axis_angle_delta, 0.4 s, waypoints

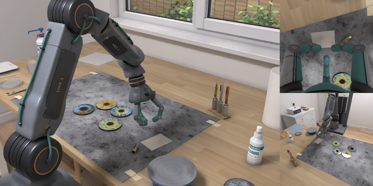R 494 -19 79, 1 -35 -94, -71 65 -25, 30, tips 0 -23 132, 20 11 133, -20 12 133. Camera -216 -711 665, 63 65 -42, 72 -70 -1

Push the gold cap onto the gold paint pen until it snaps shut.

position: -7.7 0.3 -3.0; rotation: 0.80 -0.09 -0.59 23.4; gripper: 2.9; thumb: 0.0 0.0 0.0; index: -0.1 0.0 0.0; middle: 0.0 0.0 0.0
